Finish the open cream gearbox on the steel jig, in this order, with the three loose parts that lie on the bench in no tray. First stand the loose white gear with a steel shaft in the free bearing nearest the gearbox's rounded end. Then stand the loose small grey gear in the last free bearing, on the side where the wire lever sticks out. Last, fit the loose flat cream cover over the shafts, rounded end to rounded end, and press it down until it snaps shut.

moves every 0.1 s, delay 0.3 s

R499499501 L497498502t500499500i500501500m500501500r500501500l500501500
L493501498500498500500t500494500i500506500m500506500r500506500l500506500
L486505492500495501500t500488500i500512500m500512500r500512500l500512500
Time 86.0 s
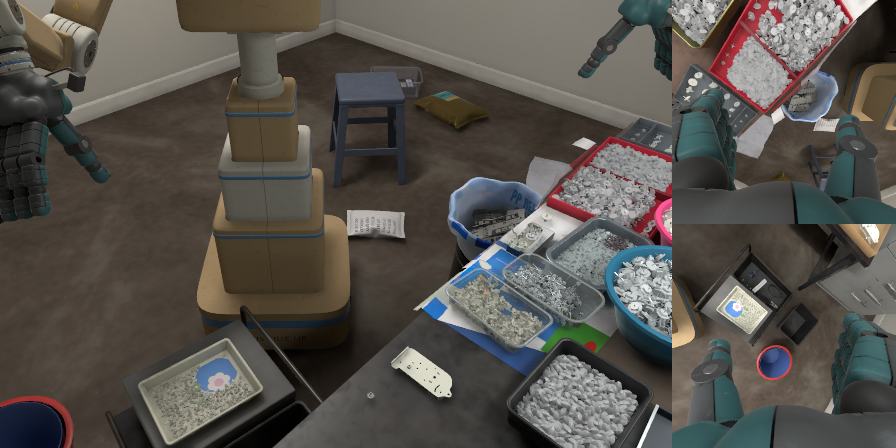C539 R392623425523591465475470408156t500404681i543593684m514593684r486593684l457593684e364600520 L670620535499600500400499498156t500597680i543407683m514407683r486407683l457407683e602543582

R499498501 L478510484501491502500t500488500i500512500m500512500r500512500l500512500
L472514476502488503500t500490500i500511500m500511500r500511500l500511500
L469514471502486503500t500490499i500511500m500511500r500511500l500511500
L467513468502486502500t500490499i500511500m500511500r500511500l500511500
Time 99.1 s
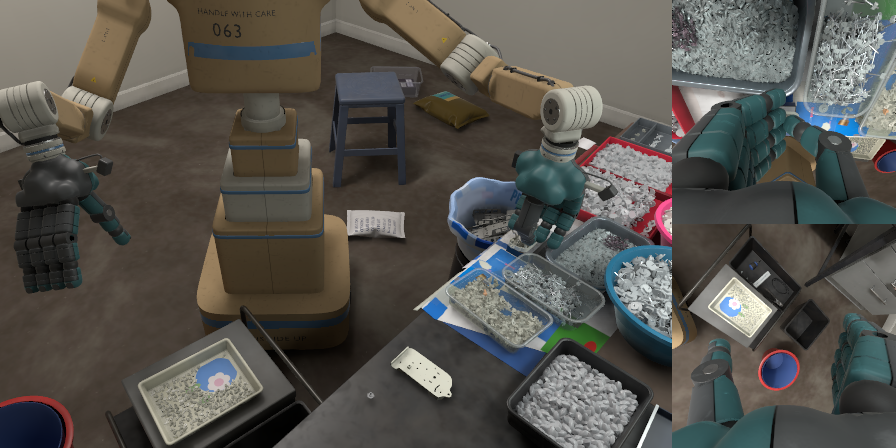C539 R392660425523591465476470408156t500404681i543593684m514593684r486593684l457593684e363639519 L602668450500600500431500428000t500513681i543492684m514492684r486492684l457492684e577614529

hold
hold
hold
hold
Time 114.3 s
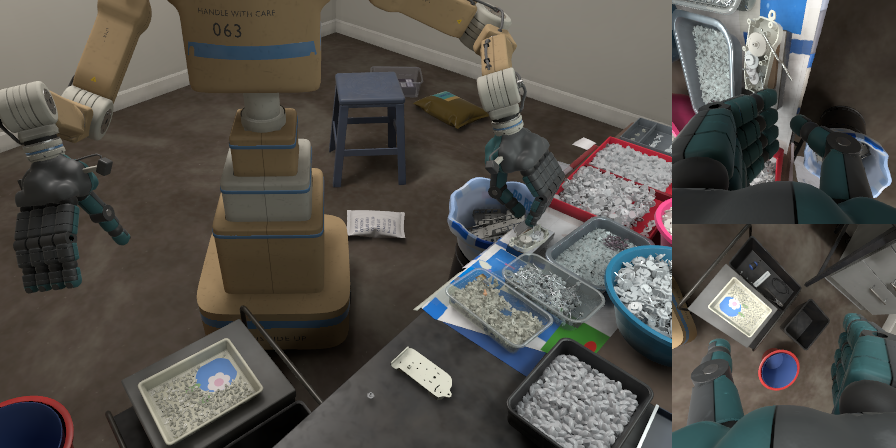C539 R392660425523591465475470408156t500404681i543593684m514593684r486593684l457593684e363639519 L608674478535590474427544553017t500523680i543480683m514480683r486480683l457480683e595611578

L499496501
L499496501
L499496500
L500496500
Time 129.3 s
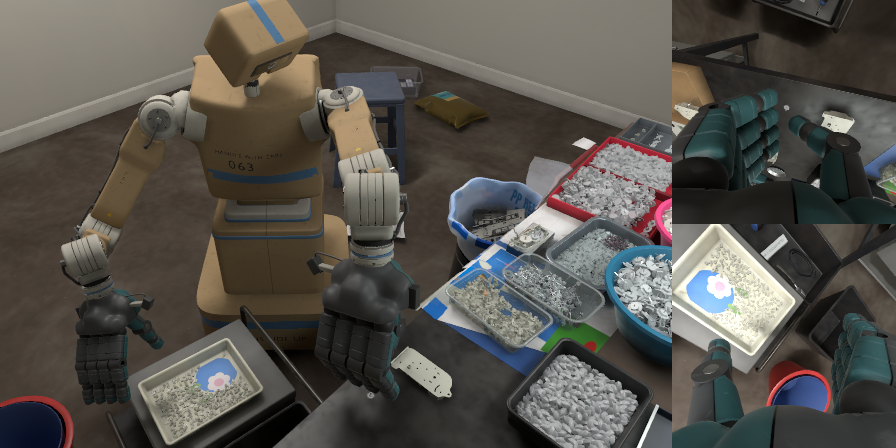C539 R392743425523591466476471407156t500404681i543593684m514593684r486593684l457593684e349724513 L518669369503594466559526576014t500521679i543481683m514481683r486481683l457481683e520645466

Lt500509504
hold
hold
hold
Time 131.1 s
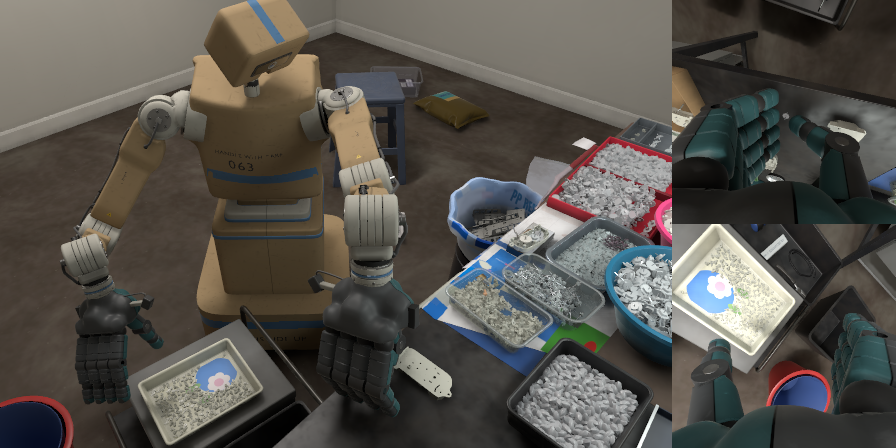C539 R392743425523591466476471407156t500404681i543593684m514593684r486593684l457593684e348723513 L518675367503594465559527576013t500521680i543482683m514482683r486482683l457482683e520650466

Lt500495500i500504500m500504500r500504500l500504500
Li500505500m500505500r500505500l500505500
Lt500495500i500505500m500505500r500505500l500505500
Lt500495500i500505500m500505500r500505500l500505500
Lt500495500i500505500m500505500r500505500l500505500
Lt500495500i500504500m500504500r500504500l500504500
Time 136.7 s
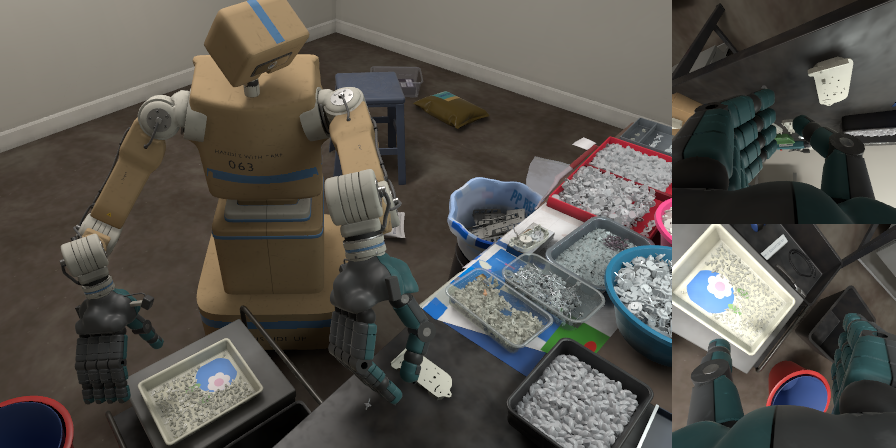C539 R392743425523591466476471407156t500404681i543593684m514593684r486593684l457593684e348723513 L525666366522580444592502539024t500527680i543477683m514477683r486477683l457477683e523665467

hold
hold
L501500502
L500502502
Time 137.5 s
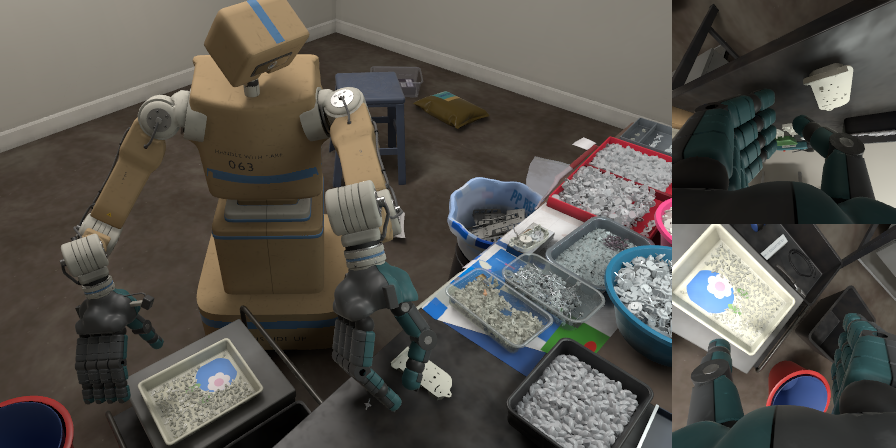C539 R392743425523591466476471407156t500404681i543593684m514593684r486593684l457593684e348723513 L526671366523579443593500536024t500527680i543477683m514477683r486477683l457477683e525671468

L501500501
L501500501
hold
hold
L501500501
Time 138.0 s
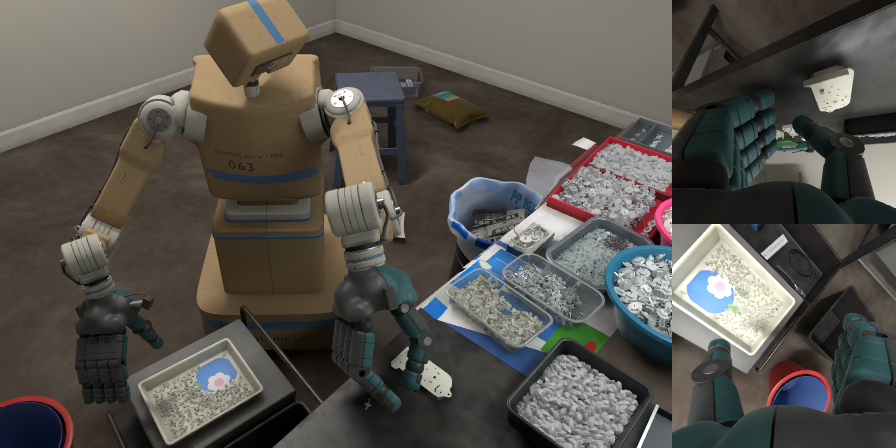C539 R392743425523591466476471407156t500404681i543593684m514593684r486593684l457593684e348723513 L526671366523579443593500536024t500527680i543477683m514477683r486477683l457477683e525671468

L501501501
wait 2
L501496501i500499501
L502491499
L500488496
L498489495
L497494494
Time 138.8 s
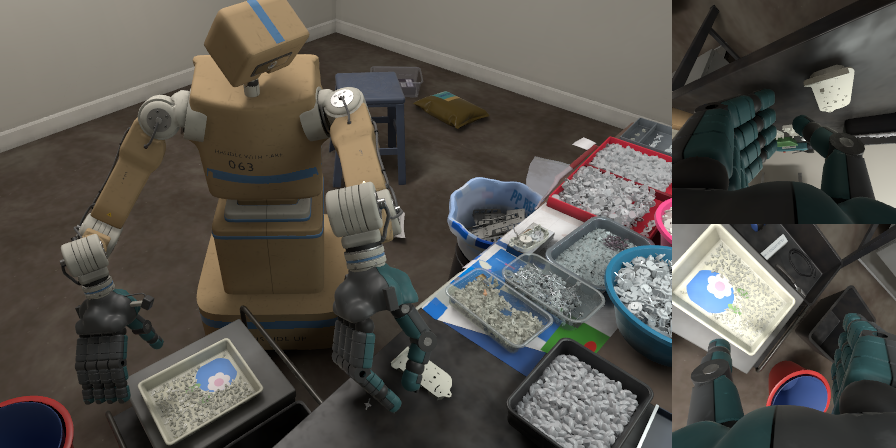C539 R392743425523591466476471407156t500404681i543593684m514593684r486593684l457593684e349724513 L526671366522579443593500536024t500527680i543477683m514477683r486477683l457477683e525670467

L498499494
hold
hold
hold
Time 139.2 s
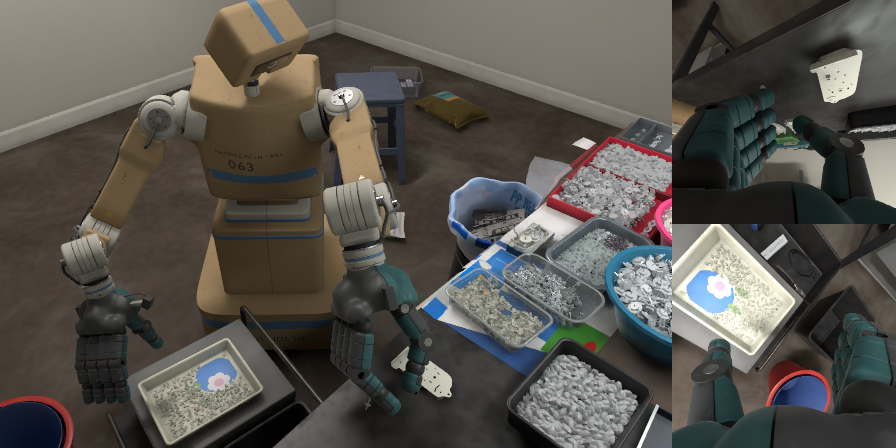C539 R392743425523591466476471407156t500404681i543593684m514593684r486593684l457593684e348723513 L525668363523579443593500536024t500527680i543477683m514477683r486477683l457477683e523665466

hold
L500500501
hold
L501500502
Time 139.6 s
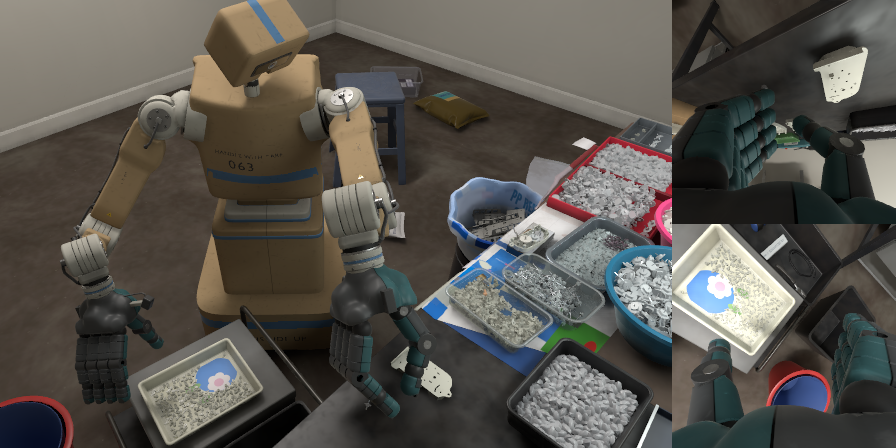C539 R392743425523591466476471407156t500404681i543593684m514593684r486593684l457593684e348723513 L525668362523579443593500536024t500527680i543477683m514477683r486477683l457477683e522665466

L501500503
L502500503
L501500503
L501499504
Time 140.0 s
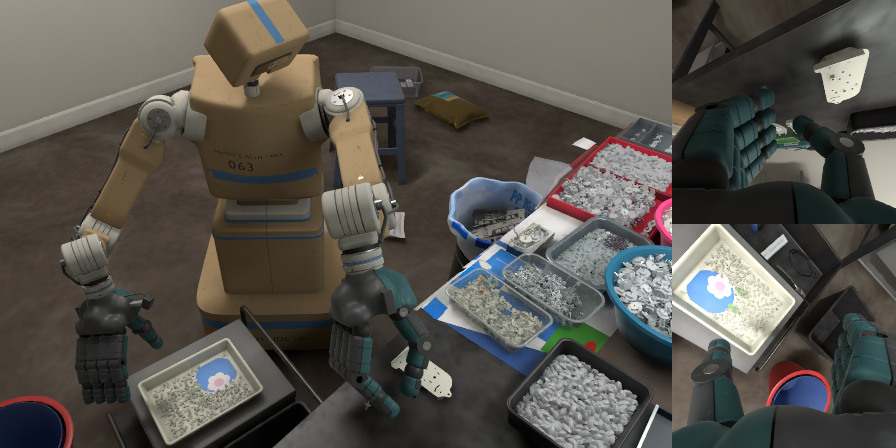C539 R392743425523591466476471407156t500404681i543593684m514593684r486593684l457593684e348723513 L525669362523579443593500536024t500527680i543477683m514477683r486477683l457477683e522665466

L501500504
L502500504
L502501504
L502501503
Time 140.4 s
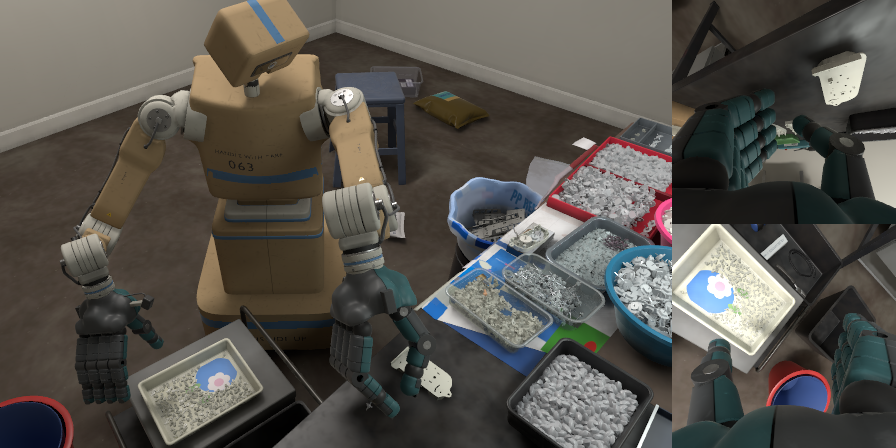C539 R392743425523591466476471407156t500404681i543593684m514593684r486593684l457593684e348723513 L525670363523579443593500536024t500527680i543477683m514477683r486477683l457477683e523667467

L502501503
L501500503
hold
hold
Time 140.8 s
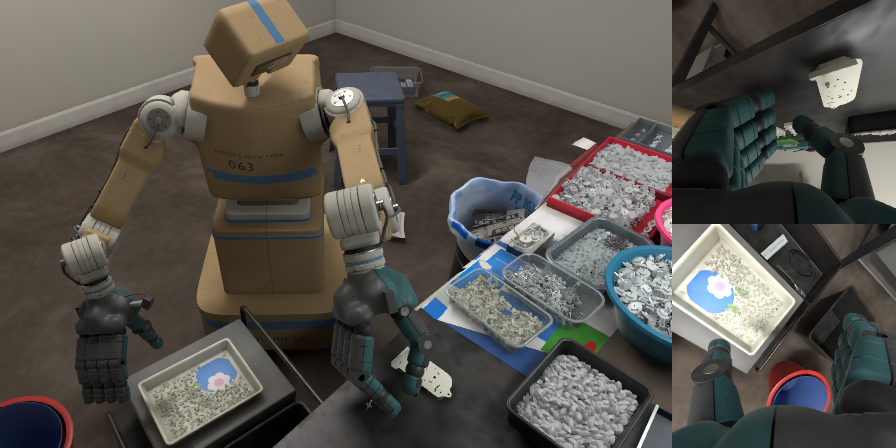C539 R392743425523591466476471407156t500404681i543593684m514593684r486593684l457593684e348723513 L526671364523579443593500536024t500527680i543477683m514477683r486477683l457477683e523668467

hold
L506496501
L511494500
L511495496
L507498493
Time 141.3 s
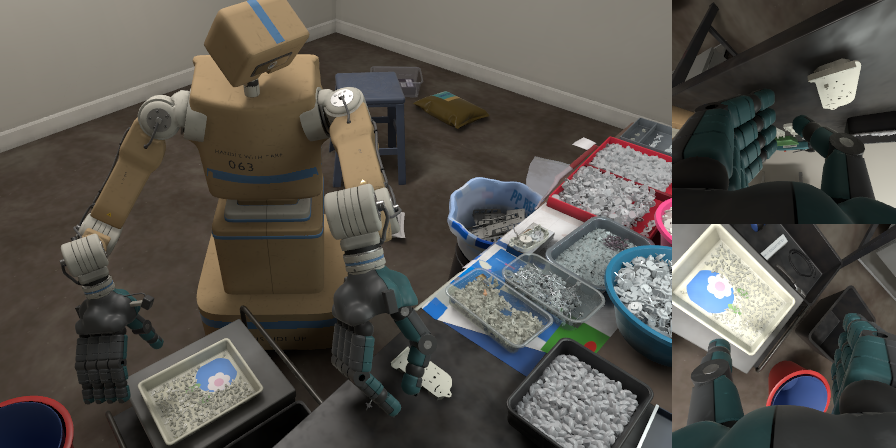C539 R392743425523591466476471407156t500404681i543593684m514593684r486593684l457593684e348723513 L526671364523579443593500536024t500527680i543477683m514477683r486477683l457477683e524669467

L502501491
L499502491
L498500494
L499499500
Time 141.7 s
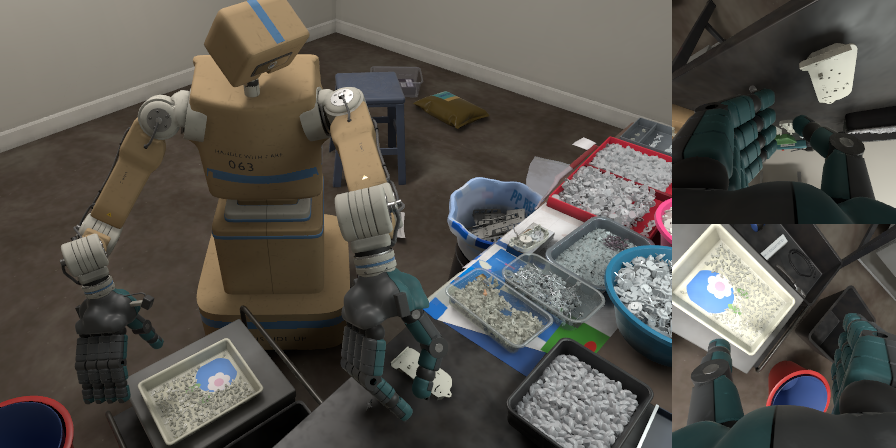C539 R392743425523591466476471407156t500404681i543593684m514593684r486593684l457593684e348723513 L529670362522579443593500536024t500527680i543477683m514477683r486477683l457477683e525666467

L500498502
hold
hold
hold
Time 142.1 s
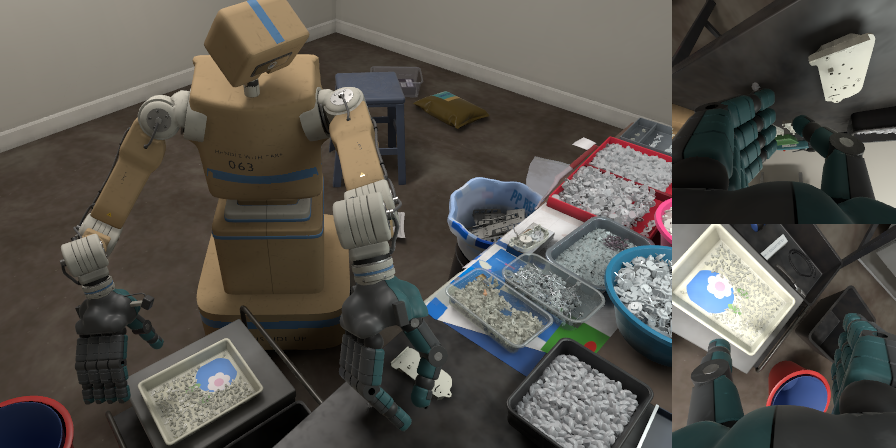C539 R392743425523591466476471407156t500404681i543593684m514593684r486593684l457593684e348723513 L529671359523579443593500536024t500527680i543477683m514477683r486477683l457477683e523663466

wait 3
L501499503
L501500504
L501499505
L500499505
L499498505
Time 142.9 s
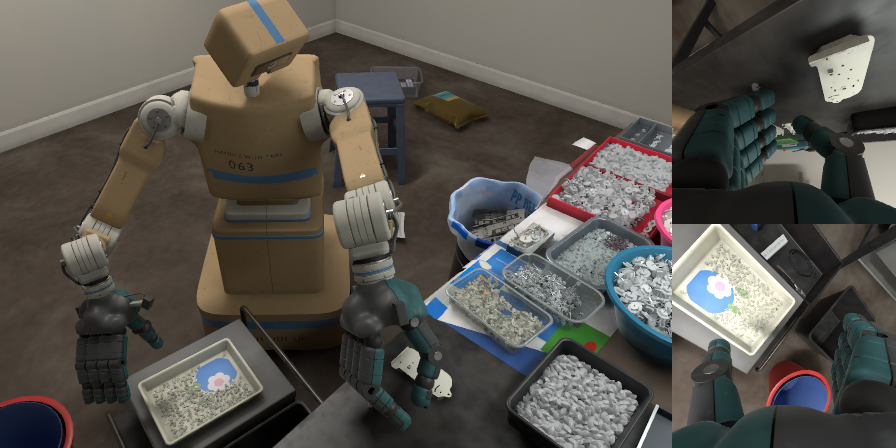C539 R392743425523591466476471407156t500404681i543593684m514593684r486593684l457593684e348723513 L529671359523579443593500536024t500527680i543477683m514477683r486477683l457477683e523664466

L499499505
L498499506
L498498506
L497498505
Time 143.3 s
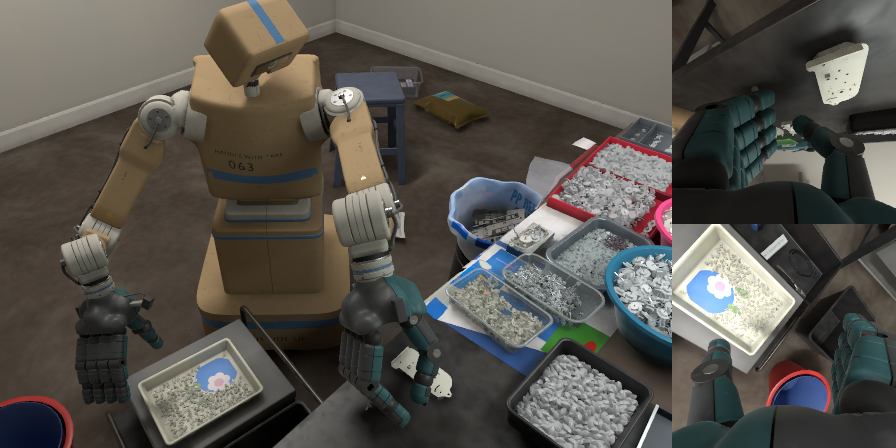C539 R392743425523591466476471407156t500404681i543593684m514593684r486593684l457593684e348723513 L528671361523579443593500536024t500527680i543477683m514477683r486477683l457477683e524666467

L497499505
L496499505
L496498505
L495498504
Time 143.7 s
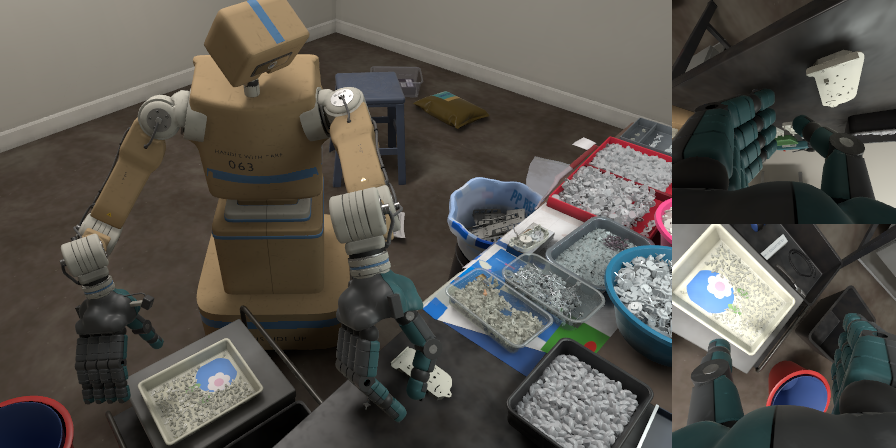C539 R392743425523591466476471407156t500404681i543593684m514593684r486593684l457593684e348723513 L527671363522579443593500536024t500527680i543477683m514477683r486477683l457477683e524667467

L495499503
L495499502
L496498502
L496498502
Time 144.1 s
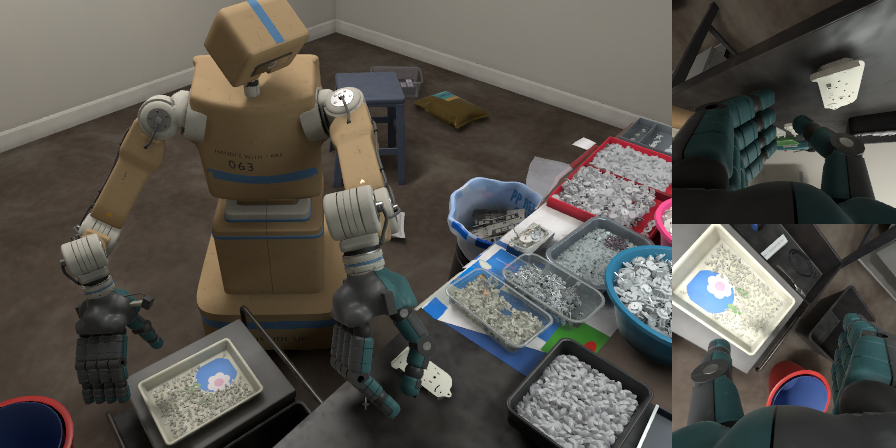C539 R392743425523591466476471407156t500404681i543593684m514593684r486593684l457593684e348723513 L525671364523579443593500536024t500527680i543477683m514477683r486477683l457477683e523669467

L497498501
L497498501
L498498501
L499499501
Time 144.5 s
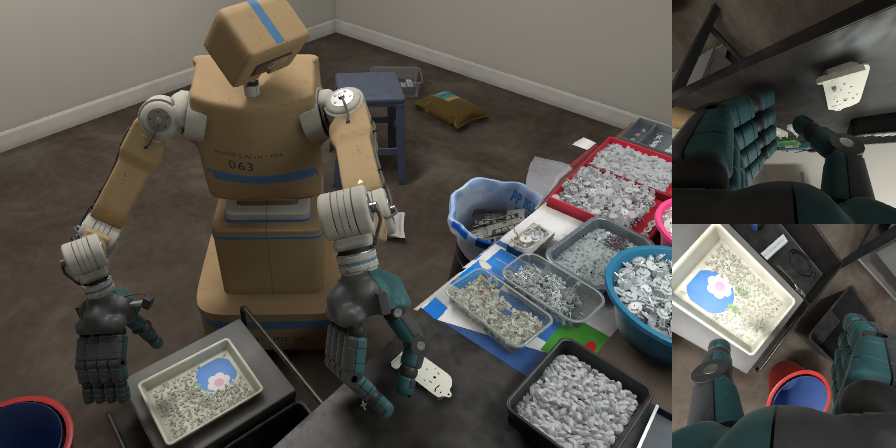C539 R392743425523591466476471407156t500404681i543593684m514593684r486593684l457593684e348723513 L523671364523579443593500536024t500527680i543477683m514477683r486477683l457477683e522669467

L499499501
hold
hold
hold
